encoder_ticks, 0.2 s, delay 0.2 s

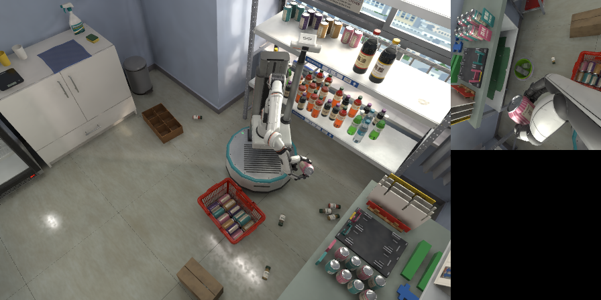R joints 6 1 103 23 78 19, 589 175 906, -8 94 -32, 61 -21 -77, 58, tips 21 26 176, 34 105 178, 9 107 178, -14 61 80, -31 60 73. Torso joints 201. Base. Camera 1515 -272 2333, -59 -2 -81, -4 100 1
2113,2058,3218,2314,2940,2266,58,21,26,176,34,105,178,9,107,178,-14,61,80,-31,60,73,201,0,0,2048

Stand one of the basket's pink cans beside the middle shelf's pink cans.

2113,2057,3218,2313,2941,2267,44,24,57,169,32,89,175,8,90,173,-14,61,79,-31,60,73,201,-28,-19,2109
